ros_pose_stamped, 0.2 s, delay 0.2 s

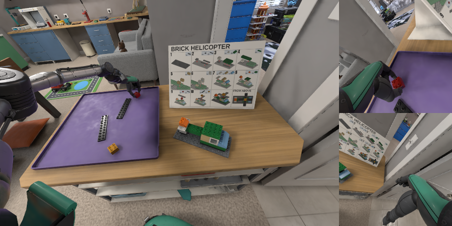R 390 -303 357, 0 0 -100, 100 -1 0, 96, tips 15 -12 123, 21 106 124, 4 106 125, -13 107 122, -28 104 102. L 655 464 31, 0 -2 -100, -97 26 -1, 13, tips 16 -27 124, 15 -66 125, 7 -44 66, -9 -41 58, -21 -40 53. Base. Camera 180 33 459, 63 30 -71, 36 -93 -8
right_pose: {position: {x: 0.3903, y: -0.3026, z: 0.3568}, orientation: {x: -0.711, y: -0.703, z: 0.000, w: 0.003}}
right_gripper: {position: 0.0960}
right_thumb: {thumb_x: 0.0150, thumb_y: -0.0120, thumb_z: 0.1231}
right_index: {index_x: 0.0211, index_y: 0.1057, index_z: 0.1242}
right_middle: {middle_x: 0.0040, middle_y: 0.1063, middle_z: 0.1253}
right_ring: {ring_x: -0.0125, ring_y: 0.1067, ring_z: 0.1216}
right_little: {little_x: -0.0282, little_y: 0.1044, little_z: 0.1022}
left_pose: {position: {x: 0.6548, y: 0.4645, z: 0.0309}, orientation: {x: 0.610, y: -0.792, z: 0.008, w: 0.004}}
left_gripper: {position: 0.0133}
left_thumb: {thumb_x: 0.0155, thumb_y: -0.0266, thumb_z: 0.1244}
left_index: {index_x: 0.0148, index_y: -0.0662, index_z: 0.1253}
left_middle: {middle_x: 0.0068, middle_y: -0.0435, middle_z: 0.0658}
left_ring: {ring_x: -0.0094, ring_y: -0.0406, ring_z: 0.0583}
left_little: {little_x: -0.0209, little_y: -0.0405, little_z: 0.0533}
base: {forward: 0.0000, left: 0.0000, turn_left: 0.000}

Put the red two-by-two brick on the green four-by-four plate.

right_pose: {position: {x: 0.3901, y: -0.3028, z: 0.3569}, orientation: {x: -0.711, y: -0.703, z: 0.000, w: 0.003}}
left_pose: {position: {x: 0.6259, y: 0.4298, z: 0.0759}, orientation: {x: 0.557, y: -0.831, z: 0.007, w: 0.007}}
left_gripper: {position: 0.0002}
left_thumb: {thumb_x: 0.0194, thumb_y: -0.0638, thumb_z: 0.1084}
left_index: {index_x: 0.0220, index_y: -0.0307, index_z: 0.1085}
left_middle: {middle_x: 0.0068, middle_y: -0.0440, middle_z: 0.0631}
left_ring: {ring_x: -0.0099, ring_y: -0.0416, ring_z: 0.0568}
left_little: {little_x: -0.0211, little_y: -0.0414, little_z: 0.0516}
base: {forward: 0.0000, left: -0.0001, turn_left: 0.000}
